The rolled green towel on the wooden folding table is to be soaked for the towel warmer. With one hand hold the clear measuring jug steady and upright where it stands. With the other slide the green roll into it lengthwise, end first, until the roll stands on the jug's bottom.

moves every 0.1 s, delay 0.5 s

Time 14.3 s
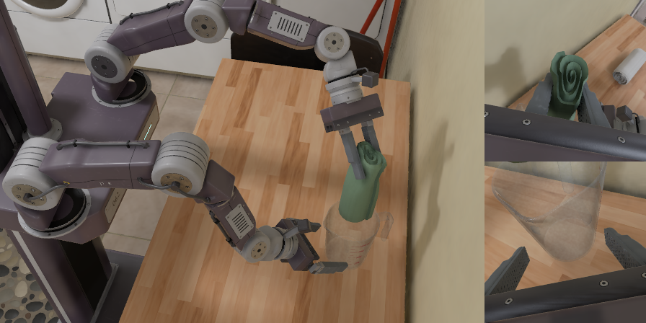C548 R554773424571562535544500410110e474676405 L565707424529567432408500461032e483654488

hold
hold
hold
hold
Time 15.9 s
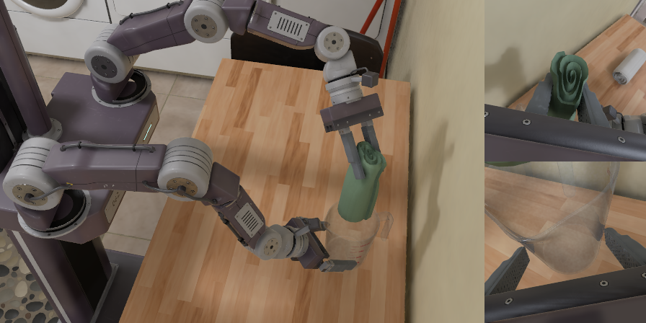C548 R558775426571562535544500410102e475680406 L565707424529567431408500461032e483654488

L500535500494500498500
L500542501496500498500
L499546501498500499500
L498545501
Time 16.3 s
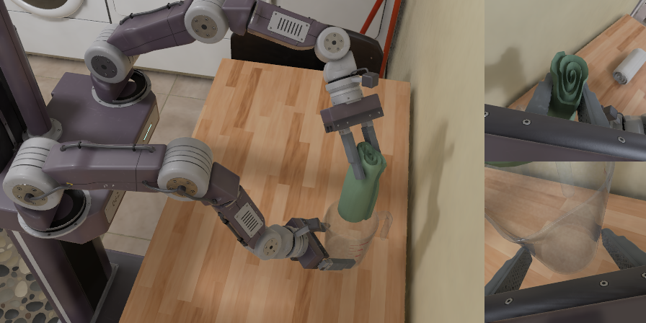C548 R558775427571562535544500410102e475680406 L565709424529566430408500461032e483654488

L498541501499500499500
L499536502
L499531502
L499526501
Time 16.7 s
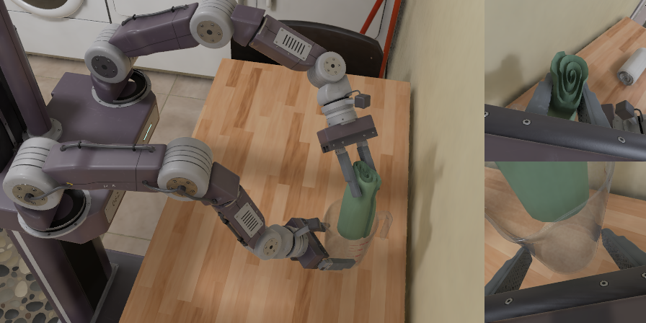C548 R558775427571562535544500410102e475680406 L565726424531560426408499461032e487660488

L498520500
L498515500499500500500
L498508500
hold
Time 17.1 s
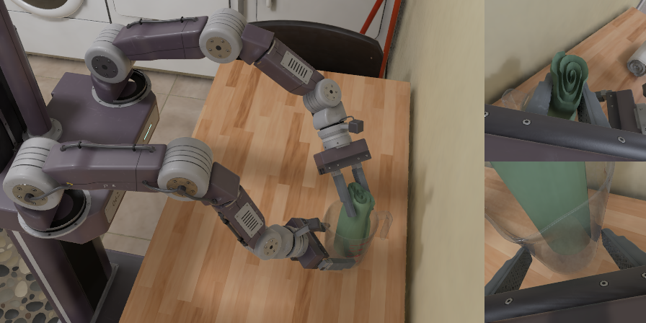C548 R558775427571562535544500410102e475680406 L565742424531559426408500461032e490669488

hold
hold
hold
L499499501500500500536
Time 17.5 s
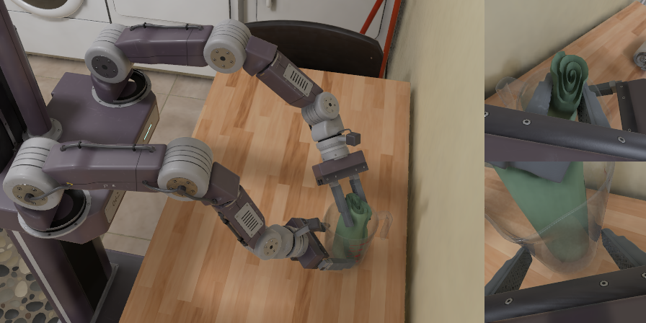C548 R558775427571562535544500410102e475680406 L565750424531559425408499461032e492674488

hold
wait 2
L498497502
L494487510
L490476520
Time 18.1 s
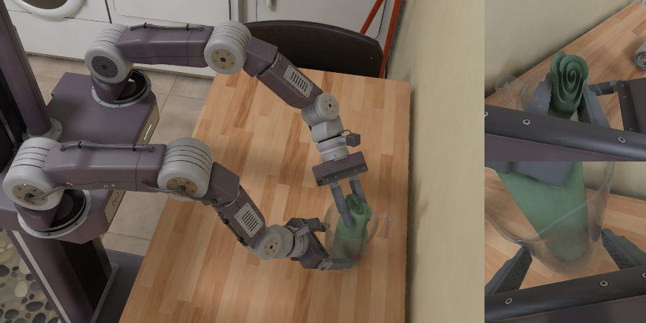C548 R558775427571562535544500410102e475680406 L565750424531559425408499461051e492674488

L488468528
L487465532500500500500
L486466531
L487469527
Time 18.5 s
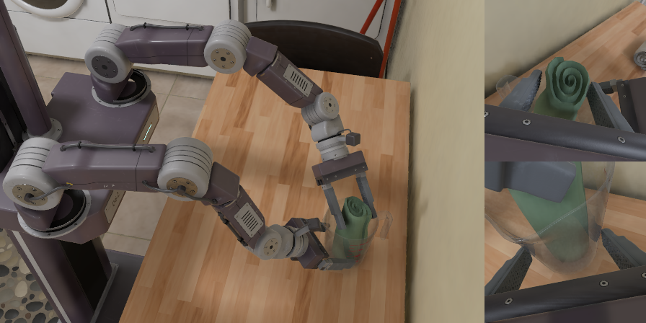C548 R558775427571562535544500410102e475680406 L565748426531559425408499461068e491672489

L491481516
L496493506
hold
hold
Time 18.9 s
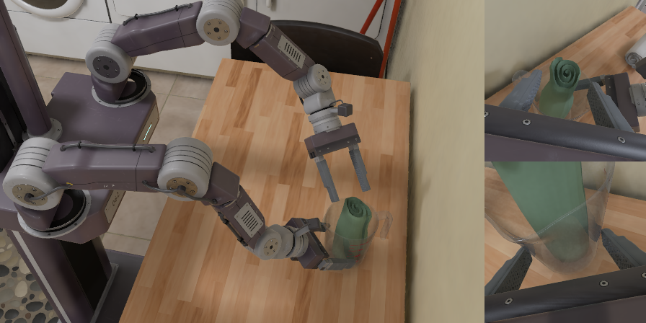C548 R558775427571562535544500410102e475680406 L560734438532559425408500461068e486656496

R499499500500500500510
hold
hold
R499499500
